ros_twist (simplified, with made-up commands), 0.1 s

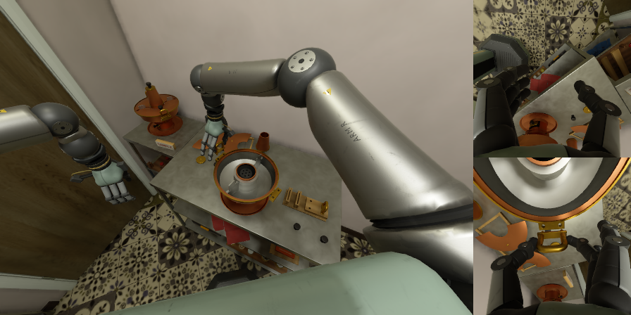R 641 -22 240, -1 -1 -100, -64 77 0, 43, tips 0 -31 145, 23 78 145, 0 30 146, -23 78 145. L 503 342 210, 0 0 -100, 99 16 0, 74, tips 0 47 145, 23 -44 146, 0 -45 147, -23 -45 147. Base. Head -10 48. Camera 134 -10 730, 65 -12 -75, -17 -99 0

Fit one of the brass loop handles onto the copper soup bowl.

right_twist: {linear: {x: 0.002, y: -0.001, z: -0.040}, angular: {x: 0.00, y: 0.00, z: 0.00}}
right_gripper: {position: 0.028}
right_thumb: {thumb_x: 0.000, thumb_y: 0.000, thumb_z: 0.000}
right_index: {index_x: 0.000, index_y: 0.000, index_z: 0.000}
right_middle: {middle_x: 0.000, middle_y: 0.000, middle_z: 0.000}
right_ring: {ring_x: 0.000, ring_y: 0.000, ring_z: 0.000}
left_twist: {linear: {x: -0.001, y: -0.004, z: 0.002}, angular: {x: 0.00, y: 0.00, z: 0.00}}
left_gripper: {position: 0.075}
left_thumb: {thumb_x: 0.000, thumb_y: 0.000, thumb_z: 0.000}
left_index: {index_x: 0.000, index_y: 0.000, index_z: 0.000}
left_middle: {middle_x: 0.000, middle_y: 0.000, middle_z: 0.000}
left_ring: {ring_x: 0.000, ring_y: 0.000, ring_z: 0.000}
cmd_vel: {linear: {x: 0.000, y: 0.000}, angular: {z: 0.00}}
head: {pan: 0.00, tilt: 0.00}
